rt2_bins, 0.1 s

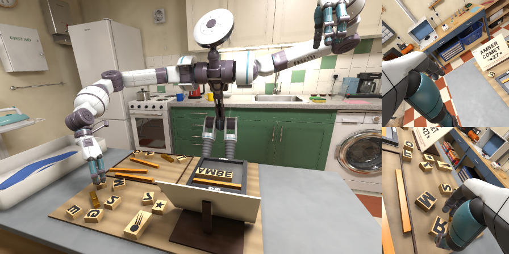R 810 -352 883, 2 2 -100, 64 76 3, 53, tips 22 21 153, 30 94 155, 6 94 155. L 535 451 1347, 0 0 -100, -100 0 0, 119, tips 21 14 152, 30 -130 154, 6 -130 154. Base. Camera 1287 231 1288, -90 -31 -32, -31 95 -5

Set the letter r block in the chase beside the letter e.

0 128 128 123 128 128 128 159 128 130 128 128 126 128 128 126 128 128 128 128 128 128 128 0 128 128 128 128 128 128 128 128 128 128 128 128
